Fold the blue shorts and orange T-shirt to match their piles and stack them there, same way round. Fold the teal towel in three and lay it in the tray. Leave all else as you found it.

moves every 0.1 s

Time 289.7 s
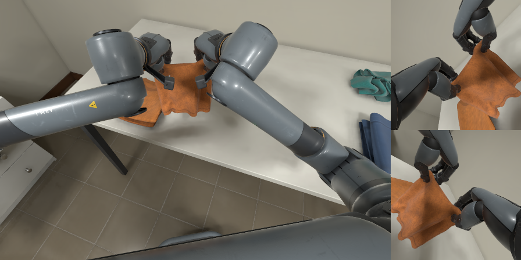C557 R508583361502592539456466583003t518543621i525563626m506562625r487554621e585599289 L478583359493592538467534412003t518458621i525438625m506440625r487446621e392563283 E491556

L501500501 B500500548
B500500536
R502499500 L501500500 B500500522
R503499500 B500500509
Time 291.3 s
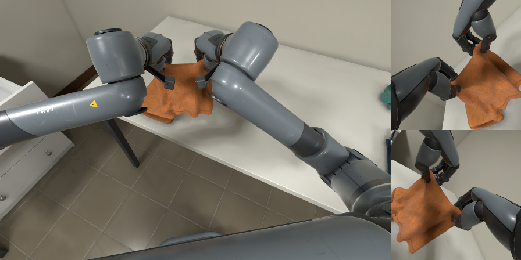C557 R508583361502592539456466583003t519543621i525563626m506562625r487554621e584599290 L478582359494592538466534412003t518459621i525438625m506440625r487446621e391563281 E491556

hold
hold
hold
hold
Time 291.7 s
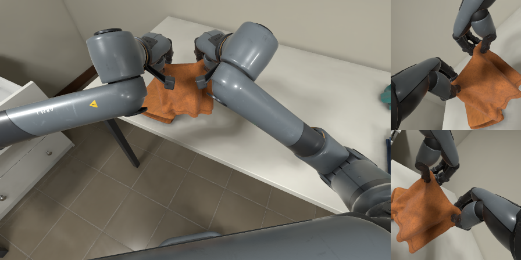C557 R508583361502592539456466583003t519543621i525563626m506562625r487554621e584599290 L478582359494592538466534412003t518459621i525438625m506440625r487446621e391563281 E491556

hold
R498499505501501500500 L497500507501502500500
R495499511502503500500 L495500514502503500500
R493499514502504500500 L494500517502503499500
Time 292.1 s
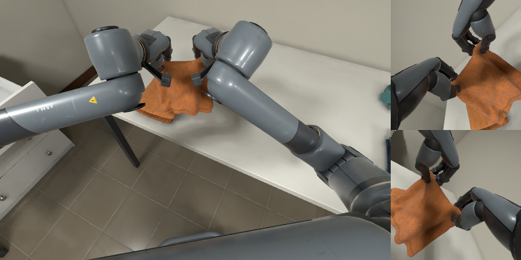C557 R506583364503592540458465584003t519543621i525563626m506562625r487554621e582599292 L477582363495592540464535414003t518459621i525438625m506439625r487446621e390563280 E491556

R493499514502504500500 L493500519502504499500
R493499514502504500500 L493499519502505500500
R494499514502504500500 L494498519502504500500
R494499515502504500500 L494499521503504499500
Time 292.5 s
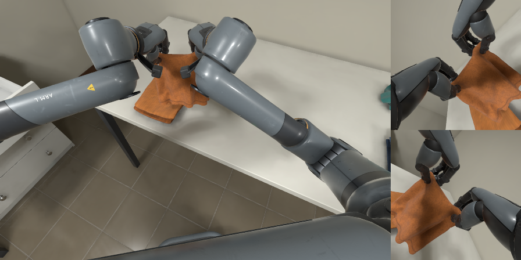C557 R504582371505591542463463585003t519543621i525563626m506562625r487554621e578598296 L474582372498591542459538417003t518459621i525438625m506439626r487446621e390563280 E491556

R493500516503505500500 L494500522503505499500
R492500517503505500500 L493500522502505500500
R492499517503505499500 L493499522503505500500e501495503
R493500517503505500500 L494499523503505499500
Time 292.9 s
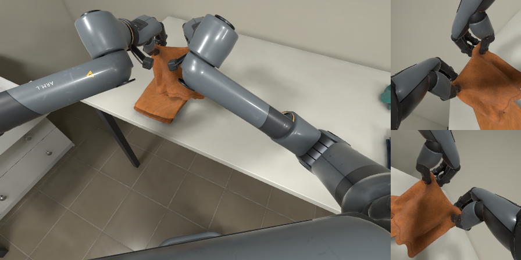C557 R500582378510589545470459586003t518543621i525563626m506562625r487554621e572596300 L472582381501589546452541422003t518459621i525438625m506439626r487446621e391562281 E491556

R494500518503505500500 L494499523503505499500
R493500518503505500500 L495499523503505499500
R493500518503505500500 L495499523503505499500
R494499518503505500500 L494500523503505500500
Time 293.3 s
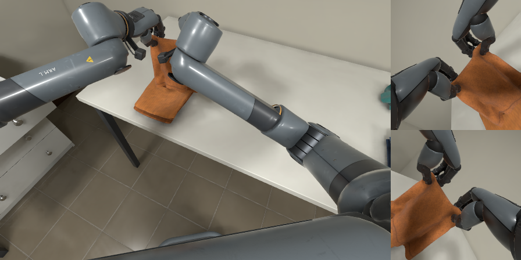C557 R498582387513587548477456587003t518543620i525563626m506562625r487554621e567594303 L470582392506587549447544427003t518458621i525438625m506439626r487446621e393560284 E491556

R494500518503504500500 L495500523503505500500
R494500518503504500500 L496500523503505499500
R494500518503505499500e490491509 L496500523503505499500
R494501518503505499500 L496501522503504499500
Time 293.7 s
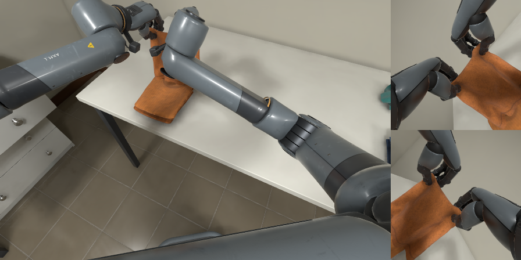C557 R495582395518585550483453586003t518543620i525563626m506562625r487554621e562591307 L468582402510585551442547434003t518458621i525438625m506439626r487446621e396558288 E491556

R495502518503504499500 L496502522503504499500
R496503517503504499500 L496503522503504499500
R496504517503504500500 L497503521503504499500
R496504517503504500500 L497505520502504499500e513482513
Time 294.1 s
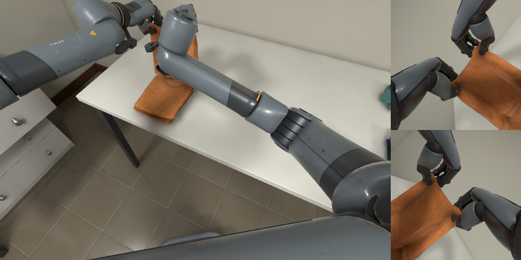C557 R493584403522583552488449585003t517543620i525563626m506563626r487554621e557588310 L467584412515583554438550439003t518458621i525438625m506439626r487446621e401554292 E491556

R496504516502504499500 L498505519502504499500
R497504515503504499500 L497503519503503499500e516482512
R497505514503503500500t504524488 L497503519503503499500e518496511
R497504514502503500500 L498503518503503500500e519510510
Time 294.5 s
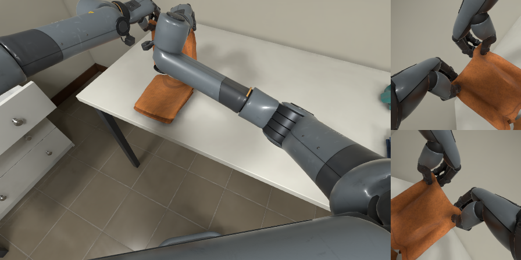C557 R492586410525581553492447584003t517543620i525563626m506563626r487554621e552586312 L466585421518581556436553445003t518458621i525438625m506439626r487446621e408548298 E491556

R498504513502503499500i498476490 L500505515502504500500e520519508
R499502507 L499503509
hold
hold
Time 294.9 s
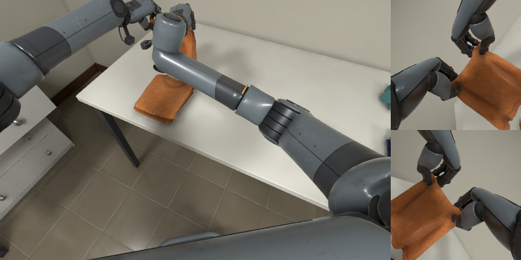C557 R492587413527580554493446584003t517543620i525563626m506563626r487554621e550584312 L466587424520580556435554447003t518458621i525438625m506439626r487446621e414553300 E491556

hold
R500500500
hold
hold
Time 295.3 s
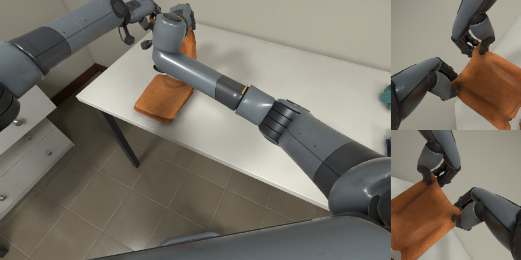C557 R492587413527580554493446584003t517543620i525563626m506563626r487554621e549584312 L466587424520580556435554447003t518458621i525438625m506439626r487446621e414553300 E491556

hold
hold
hold
L500500500500500499500
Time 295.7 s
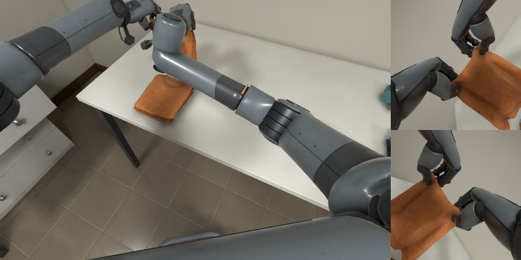C557 R492587413527580554493446584003t517543620i525563626m506563626r487554621e549584313 L465587424520580557435554447003t518458621i525438625m506439626r487446621e414553300 E491556

hold
hold
hold
hold
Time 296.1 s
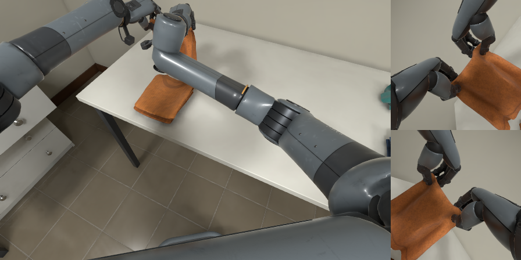C557 R492587413527580554493446584003t517543620i525563626m506563626r487554621e549584312 L466587424520580556435554447003t518458621i525438625m506439626r487446621e414553300 E491556

hold
hold
hold
hold
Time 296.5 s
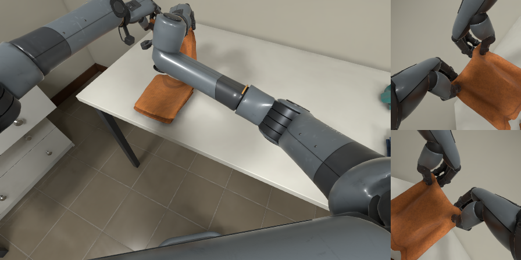C557 R492587413527580554493446584003t517543620i525563626m506563626r487554621e549584312 L466587424520580556435554447003t518458621i525438625m506439626r487446621e414553300 E491556

hold
hold
hold
hold
R503504501 L503504501
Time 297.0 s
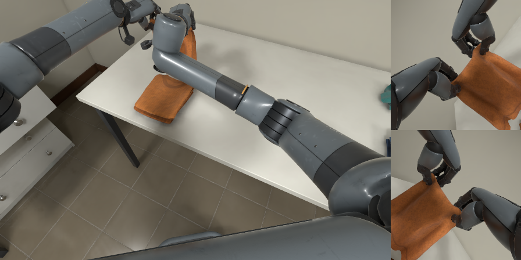C557 R492587413527580554493446584003t517543620i525563626m506563626r487554621e549584312 L466587424520580556435554447003t518458621i525438625m506439626r487446621e414553300 E491556

R505509502 L505508502
R506511502 L506511501
R505510501 L505511501
R503510500 L503510500
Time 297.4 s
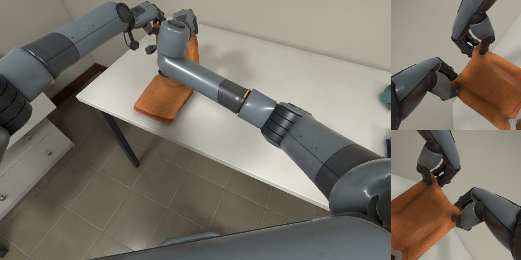C557 R494592414527580554493446584003t517543620i525563626m506563626r487554621e551586311 L468592425520580556435554447003t518458621i525438625m506439626r487446621e416556301 E491556

R502510499 L502509498
R500509496 L499509496
R498509493 L498509494
R496509491 L497509491
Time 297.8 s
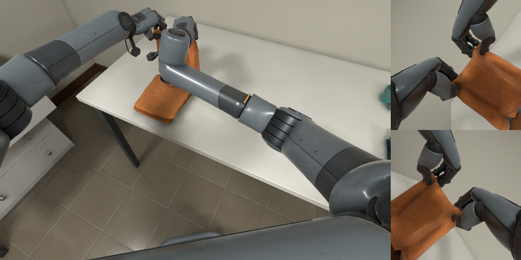C557 R494596412527580554493446584003t517543620i525563626m506563626r487554621e552588310 L468596423520580556435554447003t518458621i525438625m506439626r487446621e415558300 E491556

R495509489500501500500 L495509488
R494508488 L494509488
R495509488 L495509488
R496510489 L496509488
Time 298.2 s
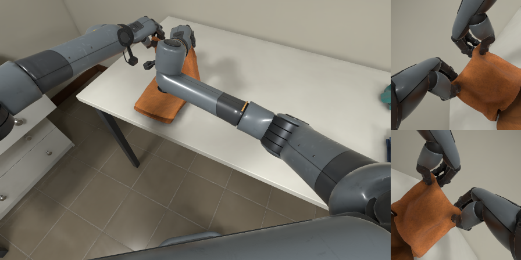C557 R492600407528580554494446584003t517543620i525563626m506563626r487554621e552591308 L465600418521580557435554447003t518458621i525438625m506439626r487446621e409558297 E491556

R496510490501500500500 L496509489e489495494
R496509489 L496510489
R496510489 L496510489501500499500
R495510489e502504497 L496510488
